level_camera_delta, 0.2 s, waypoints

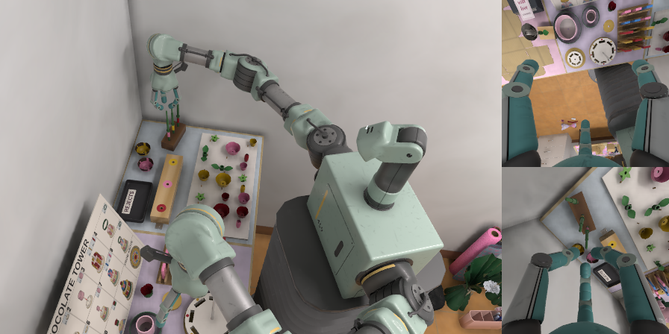R -181 1068 1099, 0 100 1, 31 1 -95, 21, tips 0 -19 147, 16 9 147, -16 9 147. L -20 832 331, 0 100 0, -24 0 97, 142, tips 0 82 147, 71 -41 147, -71 -41 147. Base. Camera 1291, 9 78 62, 99 -11 0

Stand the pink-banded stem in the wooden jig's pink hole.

R502511500500499500499t500500500i500500499m500500499 L500500500 B500500500
